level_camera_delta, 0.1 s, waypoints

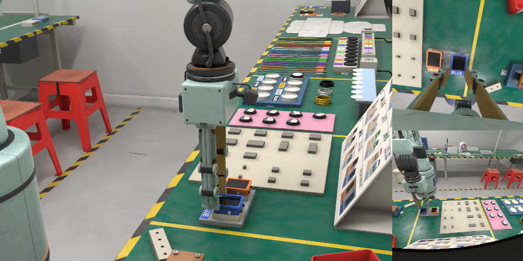R 17 509 945, 0 100 0, -28 0 -96, 49. Camera 1371, -1 37 93, 100 4 0

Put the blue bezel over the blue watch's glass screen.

R500502500500500500497
